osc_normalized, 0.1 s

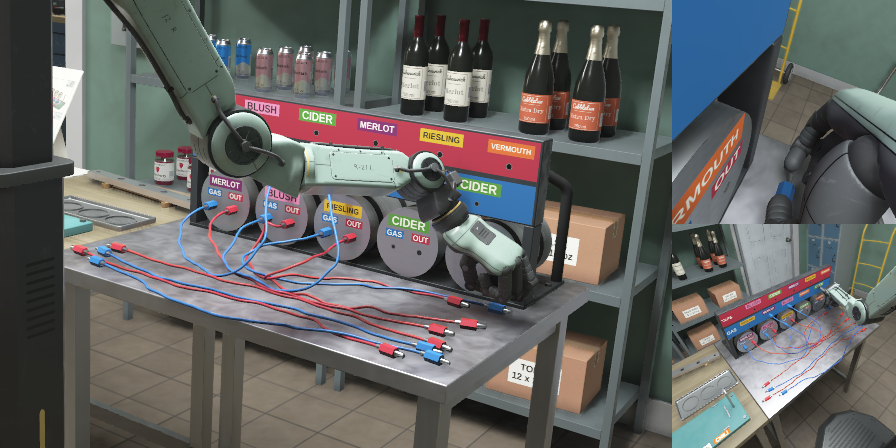R 650 -391 25, 35 -1 -94, -1 -100 0, 15, tips 22 33 129, 23 80 131, 8 53 89, -13 48 80. Base. Camera -860 -985 558, 82 51 -25, 54 -84 7

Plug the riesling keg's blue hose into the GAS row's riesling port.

[0.023, -0.005, -0.047, 0.000, 0.000, 0.000, 0.74, 0.000, 0.000, 0.000, 0.000, 0.000, 0.000, 0.000, 0.000, 0.000, 0.000, 0.000, 0.000, 0.000, 0.000, 0.000]
